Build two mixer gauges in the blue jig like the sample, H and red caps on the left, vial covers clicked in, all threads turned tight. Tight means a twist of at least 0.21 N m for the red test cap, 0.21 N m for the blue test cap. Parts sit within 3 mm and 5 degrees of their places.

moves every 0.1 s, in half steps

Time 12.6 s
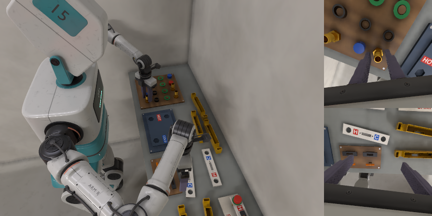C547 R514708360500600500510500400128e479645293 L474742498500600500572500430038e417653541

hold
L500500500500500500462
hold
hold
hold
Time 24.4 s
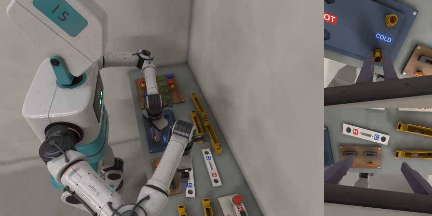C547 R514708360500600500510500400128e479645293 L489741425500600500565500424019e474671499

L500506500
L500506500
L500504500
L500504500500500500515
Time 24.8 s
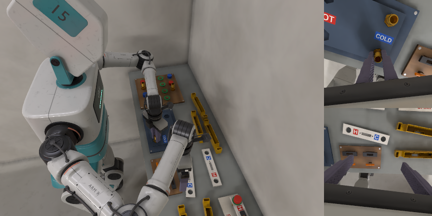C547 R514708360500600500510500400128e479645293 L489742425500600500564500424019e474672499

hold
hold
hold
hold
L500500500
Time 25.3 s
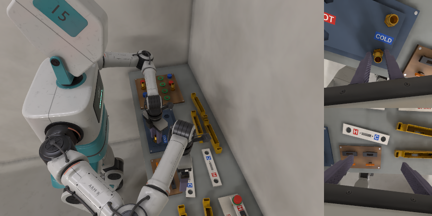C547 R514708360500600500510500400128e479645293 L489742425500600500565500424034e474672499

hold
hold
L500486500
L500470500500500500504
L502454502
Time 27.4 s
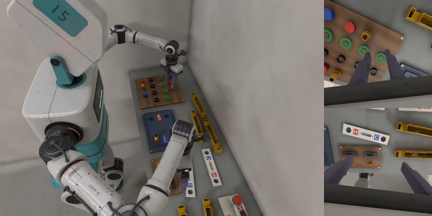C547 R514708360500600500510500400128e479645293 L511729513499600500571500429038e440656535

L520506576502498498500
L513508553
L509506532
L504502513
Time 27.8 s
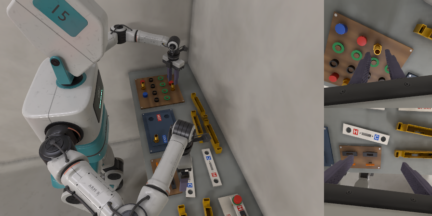C547 R514708360500600500510500400128e479645293 L513731524500600500571500430038e440656535

L502500502
hold
hold
L500508502
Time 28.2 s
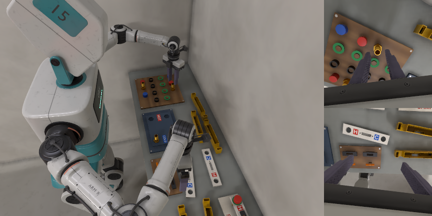C547 R514708360500600500510500400128e479645293 L513731524500600500571500430038e440656535

L502520502
L502534502
L500544500
L500538498
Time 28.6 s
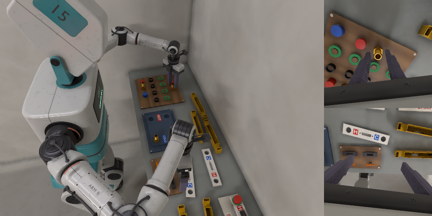C547 R514708360500600500510500400128e479645293 L513739524500600501571501430038e440658535

L500524498
L500514500
L500508502
L500504500
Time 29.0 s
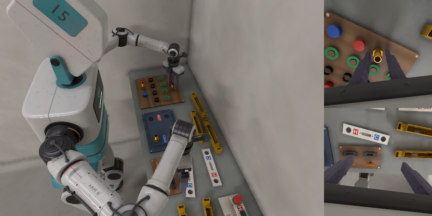C547 R514708360500600500510500400128e479645293 L514742524500600501571500430038e441659534

hold
L500500500500500500462
hold
L500502500
hold
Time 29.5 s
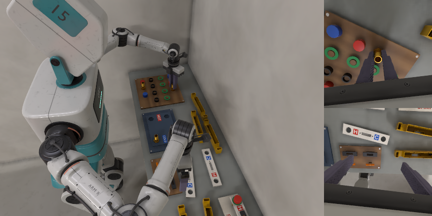C547 R514708360500600500510500400128e479645293 L514742524500600501571500430019e441659534

hold
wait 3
L498486500
L497470495
L491452482498502500500
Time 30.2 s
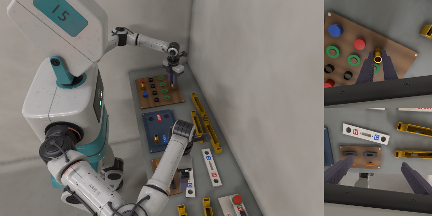C547 R514708360500600500510500400128e479645293 L513739524500600501571501430019e440658535

L482444462498506500500
L466458436500510500500
L454478411500514500500
L445492393500518502500
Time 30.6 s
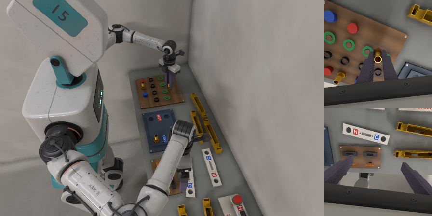C547 R514708360500600500510500400128e479645293 L506730510501600501566500425019e436656537

L439500382500520502500
L437502378498522502500
L437502378498522502500e526506488
L438508384500520502500
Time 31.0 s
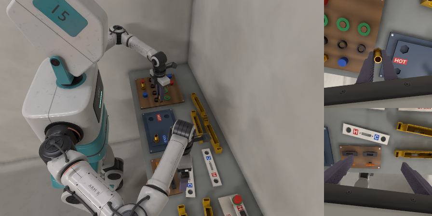C547 R514708360500600500510500400128e479645293 L493730484501600501553500415019e439657536

L445518393500516502500
L456530413498512502500
L466538436498508500500
L478532460498506500500
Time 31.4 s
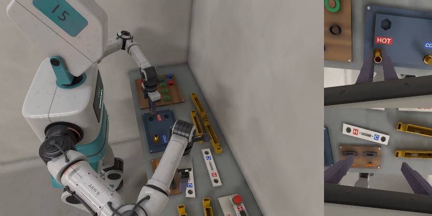C547 R514708360500600500510500400128e479645293 L482736464500600501544501410019e447663530

L489520480
hold
L500502498
hold
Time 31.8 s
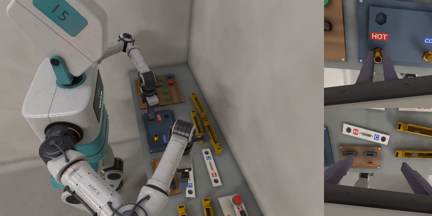C547 R514708360500600500510500400128e479645293 L481739461500600500543500410019e448664529

hold
hold
L500500502500498500500
L502502502
L502504500500498500500
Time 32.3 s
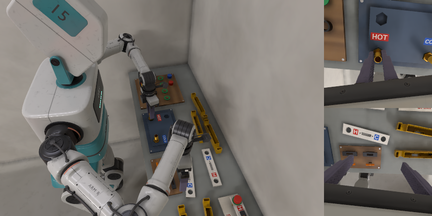C547 R514708360500600500510500400128e479645293 L481739462500600500544500410019e448665529

L500506500
L500506500
L500506500
L500508500
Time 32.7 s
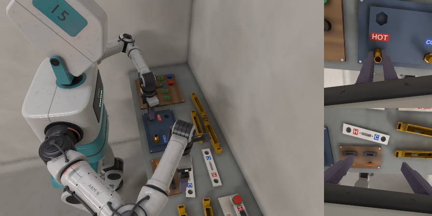C547 R514708360500600500510500400128e479645293 L481741462500600500544500410019e448665529

L502510500
hold
L500502500500500500515
hold
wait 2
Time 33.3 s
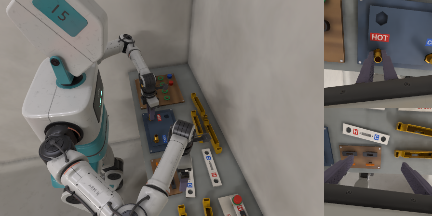C547 R514708360500600500510500400128e479645293 L481742462500600500544500410019e448666529

hold
hold
L500500500
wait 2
L500488500
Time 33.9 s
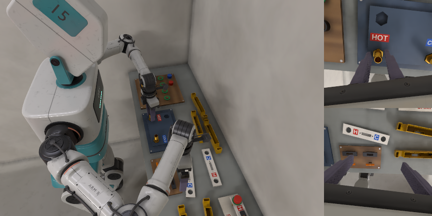C547 R514708360500600500510500400128e479645293 L481742462500600500544500410034e448666529

L500474500500500500504
L500456502
L499446506500498500500
L494456521500494500500
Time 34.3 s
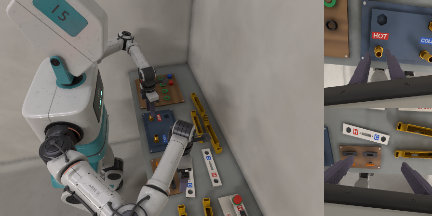C547 R514708360500600500510500400128e479645293 L481732463500600500545500411038e448662530

L491472541500490500500
L485486566500484500500
L481496590500478500500
L476500607500470502500
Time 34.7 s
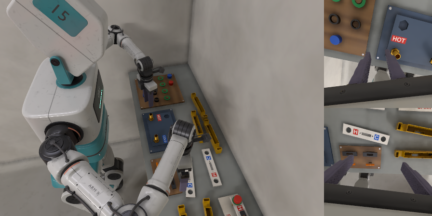C547 R514708360500600500510500400128e479645293 L477729479500600500558499418038e434657537

L475500615500466502500
L474500621502464500500
L472500621502464500500
L474500617502468500500
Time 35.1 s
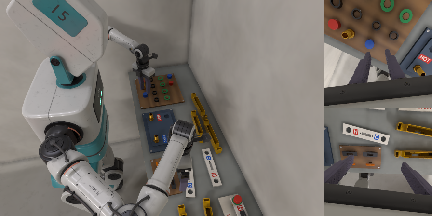C547 R514708360500600500510500400128e479645293 L472729503500600500576500435038e409649542

L476502609500472500500
L480506594500478500500
L483508574502484500500
L490508549502490500500
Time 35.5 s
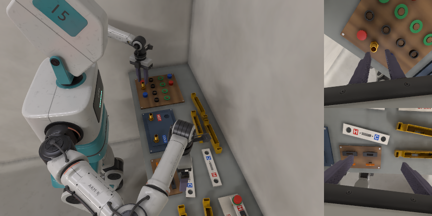C547 R514708360500600500510500400128e479645293 L467730525500600500586500450038e397643541

L493504527502494500500e488502500
L498502512502496500500
hold
hold
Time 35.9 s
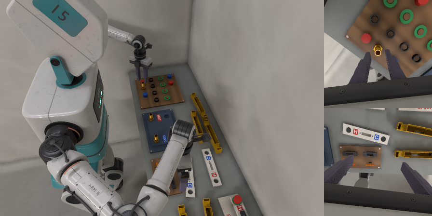C547 R514708360500600500510500400128e479645293 L467731528500600500588500452038e395643541

L500500500
hold
L500508500
L500520500
L500534500
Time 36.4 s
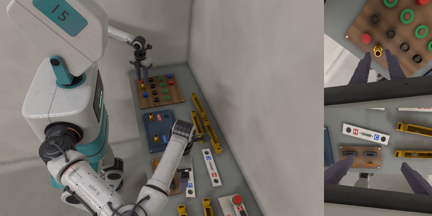C547 R514708360500600500510500400128e479645293 L467733528500600500588500452038e396644541

L498542500
L500536500
L500526500
L500516500
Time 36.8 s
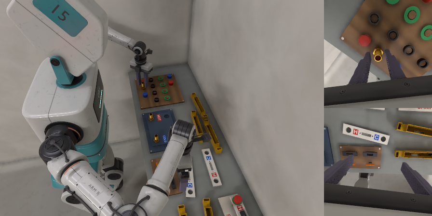C547 R514708360500600500510500400128e479645293 L466741528500600500588500452038e398645541

L500508500
hold
hold
L500500500498500500462
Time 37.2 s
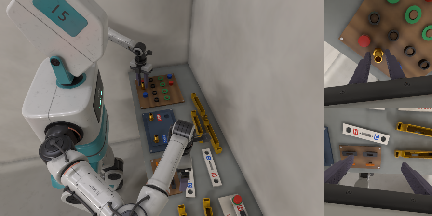C547 R514708360500600500510500400128e479645293 L466742528500600500588500452038e399645542

hold
L500502500
hold
hold
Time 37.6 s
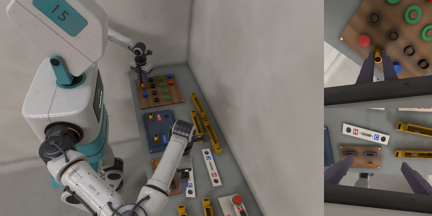C547 R514708360500600500510500400128e479645293 L466742528500600500588500452019e399645542

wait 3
L500490500
L502476498
L508456487500502500500
L517446472500504500500
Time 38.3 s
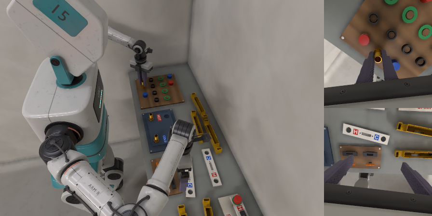C547 R514708360500600500510500400128e479645293 L467738527500600500587500452019e398644541

L528456454502506500500
L540474434500508500500
L551488415500512500500
L559496402500514500500
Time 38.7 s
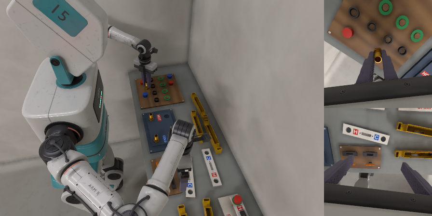C547 R514708360500600500510500400128e479645293 L476730513500600500584500446019e408648542

L562500395500516500500e609532490
L562500395498518500500
L562498397498518500500
L560502397498516500500
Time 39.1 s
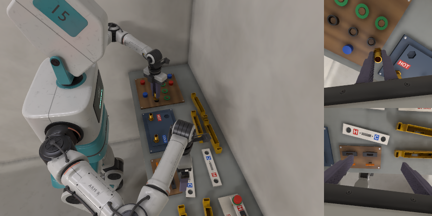C547 R514708360500600500510500400128e479645293 L489730489499600500576501435019e433655538

L557512404498512498500
L551524415500510498500
L540532434500508498500
L528534452498506498500
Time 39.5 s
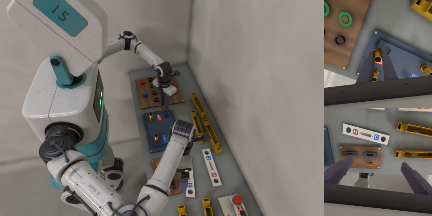C547 R514708360500600500510500400128e479645293 L501735471500600501570501429019e452662527

L517526470
L509516485500502500500
hold
hold
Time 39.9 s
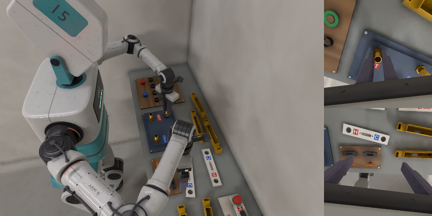C547 R514708360500600500510500400128e479645293 L503739466500600500569500428019e456664524

hold
hold
L500500500
L500502500500498500500
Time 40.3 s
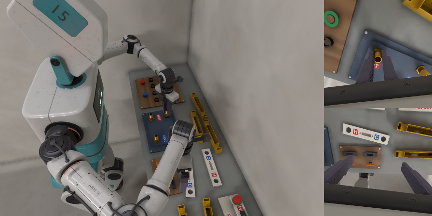C547 R514708360500600500510500400128e479645293 L503739466500600500569500428019e456664524

L498504500
L498506500500498500500
L500508500
L500510500
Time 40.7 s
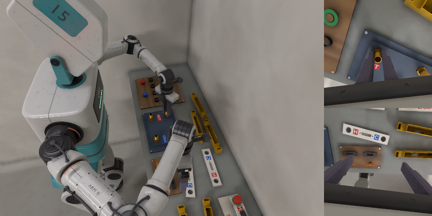C547 R514708360500600500510500400128e479645293 L503740466500600500570500429019e456665524

L500510500
L500506502
L500504502500500500515
hold
L500500500
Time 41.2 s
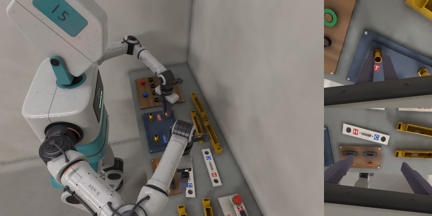C547 R514708360500600500510500400128e479645293 L503742466500600500570500429019e455665524

hold
hold
hold
hold
hold
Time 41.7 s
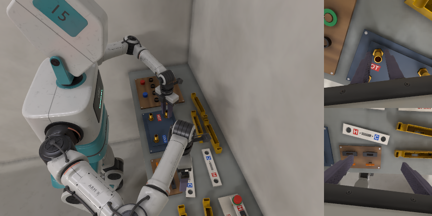C547 R514708360500600500510500400128e479645293 L503742466500600500570500429034e455665524

L500488500
L500474500500500500507
L500460502
L497450504
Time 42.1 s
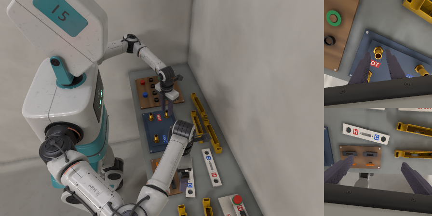C547 R514708360500600500510500400128e479645293 L503735467500600500570500429041e455663524

L493456517500498500500
L486472534500494500500
L474488557500490500500
L467496576500488500500
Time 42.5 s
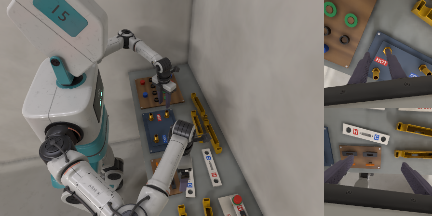C547 R514708360500600500510500400128e479645293 L499730476500600500574500433041e449660530

L461502589500488500500
L458504592500486502500
L464514581500488502500
L473522564500492500500
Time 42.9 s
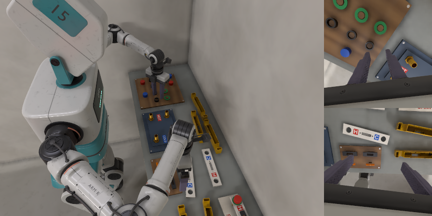C547 R514708360500600500510500400128e479645293 L490732495500600499580500440041e431656538

L483522544500494500500
L489518527502496500500
L494510513
hold
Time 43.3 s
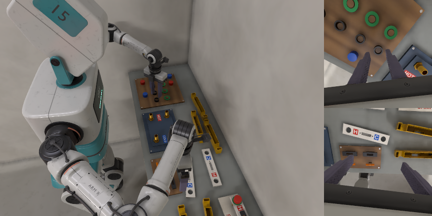C547 R514708360500600500510500400128e479645293 L488735500500600500581500442041e425655540

hold
L500508498
L500520498
L500536500
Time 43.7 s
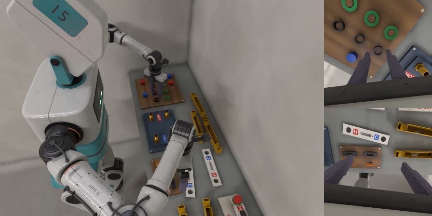C547 R514708360500600500510500400128e479645293 L488738500500600500581500442041e426656540

L500544500e509504497
L500536500
L502524500
L500516500
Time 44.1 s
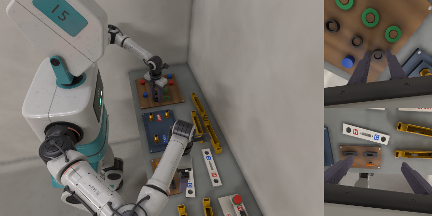C547 R514708360500600500510500400128e479645293 L488745500500600500581500442041e427657539

L500508500
L500504500
hold
hold
L500500500500500500460
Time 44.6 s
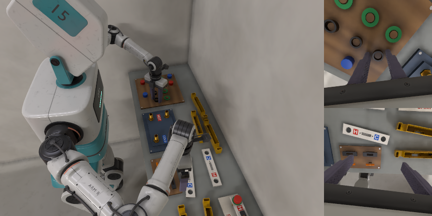C547 R514708360500600500510500400128e479645293 L488746500500600500581500442041e428658539

hold
hold
hold
hold
hold
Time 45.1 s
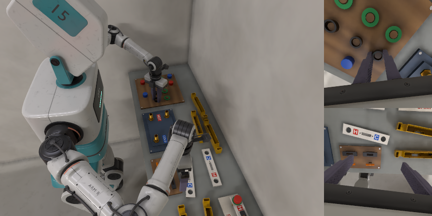C547 R514708360500600500510500400128e479645293 L488746500500600500581500442027e428658539

L500488500
L500470500
L501448496
L504434488
